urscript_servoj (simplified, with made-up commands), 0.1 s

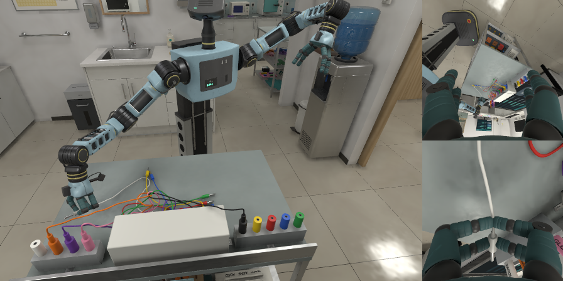R joints -19 47 53 76 47 -81 -63, 288 -727 44, 28 -19 -94, 93 31 21, 0, tips 19 -4 107, 19 5 108, -19 11 107, -19 -11 107. L joints 147 51 -124 86 -37 94 31, 452 226 426, -1 -40 -91, 100 -3 0, 112, tips 19 66 131, 19 -66 131, -19 -66 131, -19 66 131. Torso joints 746. Base. Camera 991 -685 734, -66 49 -57, 60 80 -1
right: servoj([-0.3354, 0.8185, 0.9253, 1.3179, 0.8279, -1.4115, -1.1032])
right: rq_move(255)
right: set_thumb([0.019, -0.004, 0.107])
right: set_index([0.019, 0.005, 0.108])
right: set_middle([-0.019, 0.011, 0.107])
right: set_ring([-0.019, -0.011, 0.107])
left: servoj([2.5586, 0.8954, -2.1671, 1.5061, -0.6489, 1.6324, 0.5354])
left: rq_move(0)
left: set_thumb([0.019, 0.066, 0.131])
left: set_index([0.019, -0.066, 0.131])
left: set_middle([-0.019, -0.066, 0.131])
left: set_ring([-0.019, 0.066, 0.131])
set_torso([0.746])
set_base([0.000, 0.000, 0.0000])

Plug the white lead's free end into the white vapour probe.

right: servoj([-0.3536, 0.5725, 1.1025, 1.5808, 0.7923, -1.2057, -0.9842])
right: set_thumb([0.019, 0.010, 0.092])
right: set_index([0.019, -0.017, 0.083])
right: set_middle([-0.019, -0.012, 0.083])
right: set_ring([-0.019, 0.012, 0.083])
left: servoj([2.5572, 0.8941, -2.1673, 1.5052, -0.6494, 1.6307, 0.5351])
set_base([0.000, 0.000, -0.0003])
